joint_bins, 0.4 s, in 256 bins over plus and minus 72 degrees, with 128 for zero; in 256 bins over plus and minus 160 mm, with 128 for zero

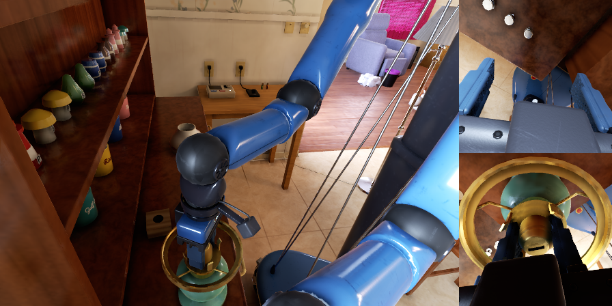R joints -41 42 55 0 -98 72, 523 175 146, 1 0 -100, -50 -87 0, 37. L joints 26 11 98 0 -109 0, 457 397 104, 0 0 -100, 43 -90 0, 94. Torso joints 801. Base. Camera 547 471 586, -18 -80 -57, -98 18 6

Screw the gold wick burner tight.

128 128 127 128 128 176 69 128 128 128 128 128 128 255 128 128 128 128
